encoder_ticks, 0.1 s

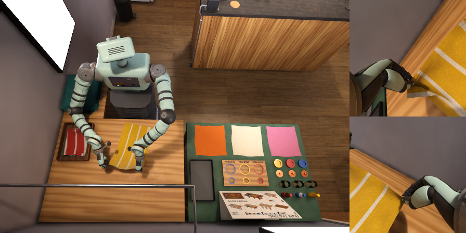R joints 38 33 -37 92 38 -63 78, 586 -118 128, 21 35 -91, 98 -8 20, 0, tips 13 38 102, 16 46 105, 4 43 103. L joints 93 35 -112 79 64 -52 102, 607 108 127, 7 10 -99, -99 8 -6, 0, tips 13 -36 103, 17 -47 105, 3 -45 104. Torso joints 316. Base. Camera 758 288 1495, -37 4 -93, -1 100 4
2486,2422,1626,3100,2477,1333,2931,0,13,38,102,16,46,105,4,43,103,3109,2443,779,2952,2776,1453,3204,0,13,-36,103,17,-47,105,3,-45,104,316,0,0,2048

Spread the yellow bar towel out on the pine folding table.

2499,2450,1637,3148,2543,1281,2928,0,15,50,96,16,35,100,4,42,102,3148,2485,780,3035,2791,1422,3257,0,15,-50,97,16,-35,100,4,-42,102,315,0,0,2048
